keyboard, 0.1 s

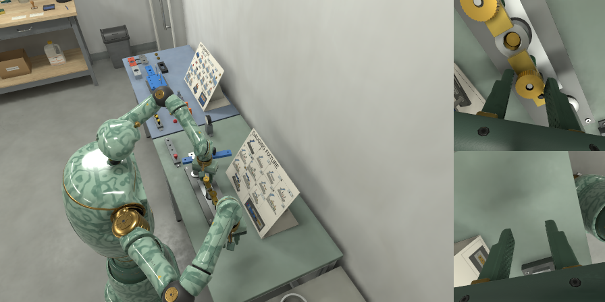R -5 1041 553, 0 100 0, -96 0 -27, 38. L -115 1136 931, 0 100 0, -95 0 31, 37. Base. Camera 1252, -1 71 70, 100 2 0

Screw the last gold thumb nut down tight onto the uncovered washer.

-
